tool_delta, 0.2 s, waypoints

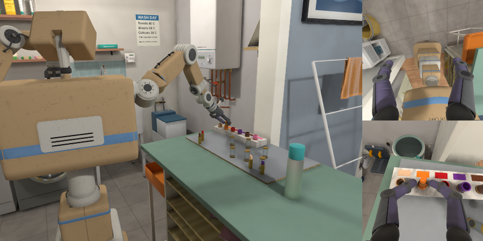R 249 419 1402, 58 72 40, 57 0 -82, 26, tips 0 -21 145, 0 21 146. L -610 216 1229, 0 100 0, 93 0 35, 126, tips 0 75 146, 0 -74 147. Base. Camera 501, -1 27 96, 100 2 0

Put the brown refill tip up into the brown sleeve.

R421515409497469506501t500499501i500500500 L501501501500500500500 B500500501
